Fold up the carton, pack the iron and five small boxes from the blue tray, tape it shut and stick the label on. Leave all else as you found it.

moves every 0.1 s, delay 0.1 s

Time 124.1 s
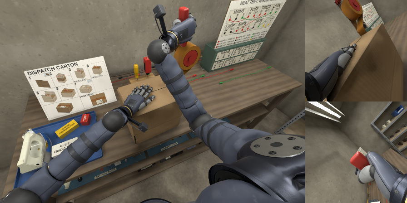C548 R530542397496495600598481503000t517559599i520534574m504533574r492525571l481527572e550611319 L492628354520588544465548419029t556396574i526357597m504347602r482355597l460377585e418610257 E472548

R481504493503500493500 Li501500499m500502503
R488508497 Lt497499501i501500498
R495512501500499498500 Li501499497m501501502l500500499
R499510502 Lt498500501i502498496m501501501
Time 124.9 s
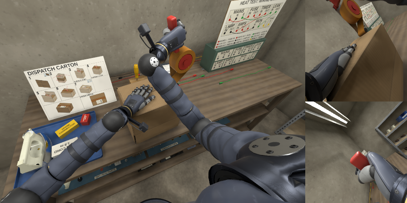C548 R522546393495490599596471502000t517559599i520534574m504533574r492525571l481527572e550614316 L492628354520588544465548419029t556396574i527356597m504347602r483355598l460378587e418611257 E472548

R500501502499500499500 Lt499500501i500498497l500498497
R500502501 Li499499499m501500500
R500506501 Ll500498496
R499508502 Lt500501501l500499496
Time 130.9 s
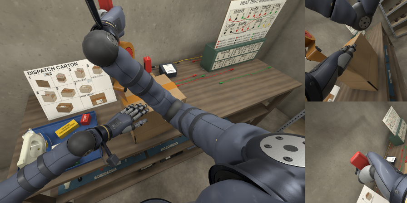C548 R461531371428502569569495572000t517559599i520534574m504533574r492525571l481527572e525597326 L484627324527590534442543431030t555396574i527356597m504347601r482355598l460377586e395603241 E472548

R481504495495471499500e525500507 Lr499504504
R479505494495471498500e520501505 Li499506506m501507508r500504505
R479504494495471499500e518499505 Lr500504504
R480505492496471499500e517497505 Lm501507507r499503503
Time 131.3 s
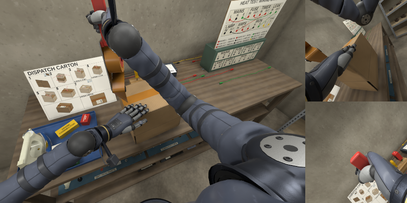C548 R451533367405505532532500595000t517559599i520534574m504533574r492525571l481527572e536596330 L483627324527590534442543431030t555396574i527356597m504346602r482355598l460377585e395603241 E472548

R481505490496471498500e516493507 Li499507507m501506506r499504504
R482505487496471497500e514490508 Lm500506506r499503503
R482504484497471497500e511488508 Lm500507507r499502502
R482505481497471496500
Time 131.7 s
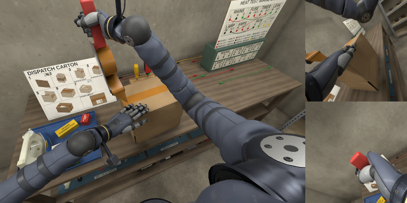C548 R442536360401507488489506599000t517559599i520534574m504533574r492525571l481527572e543594332 L483627324527590534442543431029t555396574i527357597m505347602r482356599l460377585e395603241 E472548

R483506480497471496500
R484505478497471496500 Lr499502501
R484506477498471496500 Li498506506m501506506r499502501
R485509475499471495500 Lr499502500
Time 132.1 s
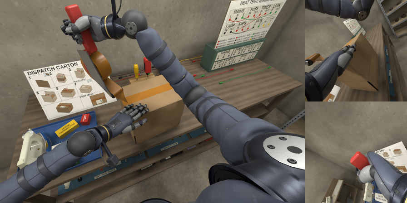C548 R435539349416510447448512585000t517559599i520534574m504533574r492525571l481527572e542589334 L483627324527590534442544431029t555396574i527357597m504347603r482356599l460377585e395603241 E472548

R487512473499471494500 Lr499501499
R491514470499471494500 Lr499500498
R494517468500472494500e478490499 Lr500502500
R495520467501472493500e478489498 Lr500499498
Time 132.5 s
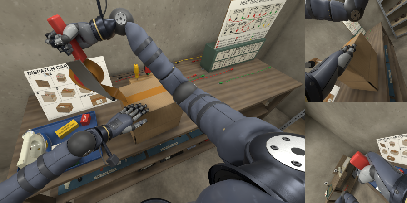C548 R431544335448513416418519554000t517559599i520534574m504533574r492525571l481527572e532585334 L483627324527590534442543431030t555396574i527356596m504346601r482355596l460377585e395603241 E472548

R496520467501472493500 Li499507507r500498497
R495522468502474493500 Lr500497497
R494527470502476492500 Li499507508r500500502
R494533477502482492500 Li498508508m500508508r500500502
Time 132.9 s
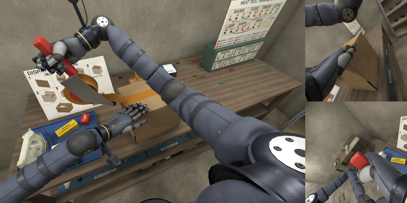C548 R430553319488516402405527516000t517559599i520534574m504533574r492525571l481527572e521582331 L483627324527590533442543431030t555396574i527356596m505346601r482353593l460377585e395603241 E472548

R494537485503489493500 Li498508509m500508509r501502504
R494540492504495494500 L499509501
R494542496504499494500
R495532498503500495500 Lm500509509
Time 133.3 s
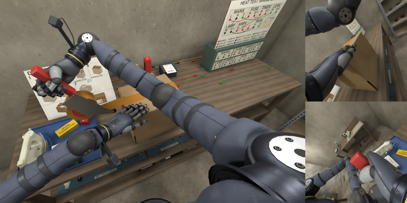C548 R429569311509519402407536498000t517559599i520534574m504533574r492525571l481527572e514584328 L484627324527590533442543431031t555396574i527356596m505346601r482354596l460377585e395603241 E472548

R497515500 Li498509509m500509509
R500502502502500499500
Lm500509509r500501501
Lm500509509
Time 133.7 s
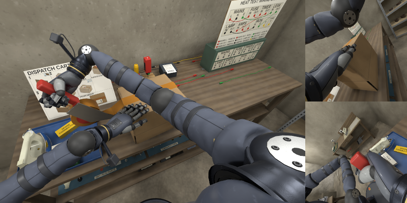C548 R427578311510520402408540499000t517559599i520534574m504533574r492525571l481527572e514586326 L484627324527590534442543431030t555396574i527356596m504346601r482354596l460377585e395603241 E472548

R500500501502500500500 Lr500502502
R501500502 Lm500509509r501502502
R509499506502500499500
R518499510
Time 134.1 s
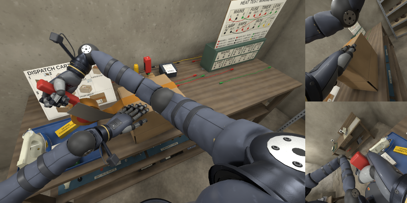C548 R428578311510521403408539499000t517559599i520534574m504533574r492525571l481527572e514586326 L484627324527590534442543431030t555396574i527357597m504347602r482355597l460377585e395603241 E472548

R520500511
R517500509
R513499507e514499506 Li499508509m500509509
R512500507e514497507 Lr501502502
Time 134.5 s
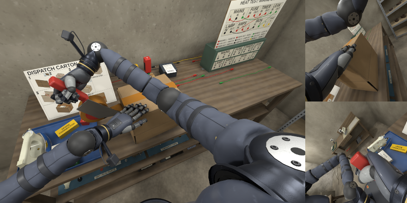C548 R436578315510521403408539499000t517559599i520534574m504533574r492525571l481527572e521588329 L484627324527590534442543431030t555396574i526357597m504347602r482355597l460377585e395603241 E472548

R512500508e514495507
R512501508e513494507
R509501507e509495505 Li499509509r500502503
Re505496503
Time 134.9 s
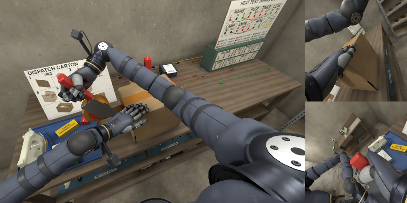C548 R440578317510521403407537498000t516559599i520534574m504533574r492526571l481528573e525588331 L484627324527590534442543431030t555396574i527356597m505347602r483355597l460377585e395603241 E472548

Li498509509
Li498508508
R502500504 Li498507507r500502502
R502494504503502495500 Lm499508510
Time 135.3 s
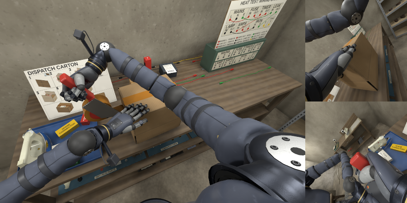C548 R440578317510520403407536497000t516559599i520534574m504533574r492526571l481528573e526588331 L484627324527590533442543431030t555396574i527356597m505347602r483355598l460377585e395603241 E472548

R501487505 Li498508507
R501484505504503495500 Lr499502502
R501484504 Lm499511512
R501484504503502495500 Li498509509m499513512
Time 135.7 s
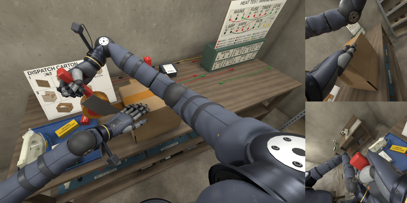C548 R440573317509520403407536499000t516559599i520534574m504533574r492526571l481528573e525586332 L484627324527590533442543431030t555396574i527357596m505346602r483355597l460377585e395603241 E472548

R501484504 Li498508508m499509509
R500482504501502498500 Lm499513512
R499480503500502502500 Li498507507m499507507
R502480503499502504500 Lr500501501
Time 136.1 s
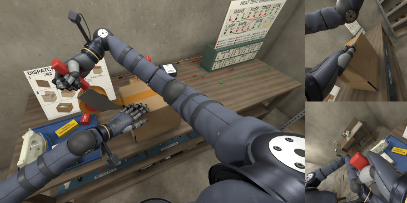C548 R440565318507519402406533499000t516559599i520534574m504533574r492525571l481527572e524583333 L484627324527590534442544431028t555396574i526358598m504348604r482356598l460377585e395603241 E472548

R506479504499501505500 Lm499507506
R511481506498500506500 Li499506507m499507506
R514482508497500507500 Lm500507505
R516483510497500507500 Lr501500500
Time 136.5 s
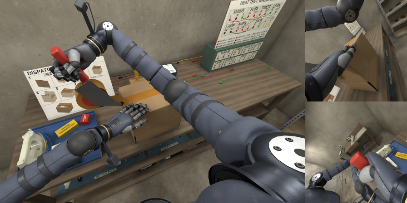C548 R443556320505515401403524499000t517559599i520534574m504533574r492525571l481527572e525583333 L484627324527590534442544431029t555396574i526358598m504348604r482356598l460377585e395603241 E472548

R517482510497500508500 Li499507507m500507505
R517483509497500508500 Li499507507
R517485509497500508500e511502502 Lm499506505
R519489510497500507500e512504501 Lm499505505
